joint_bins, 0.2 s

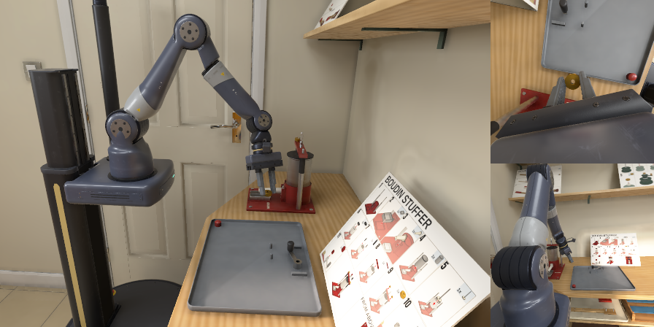R joints -1 43 94 -33 38 -91, 531 -64 123, 16 -33 -93, -89 -46 1, 28. Torso joints 555. Base. Camera 507 -1006 546, -5 94 -33, 100 6 2

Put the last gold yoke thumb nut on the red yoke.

125 109 120 154 134 54 0 128 128 128 128
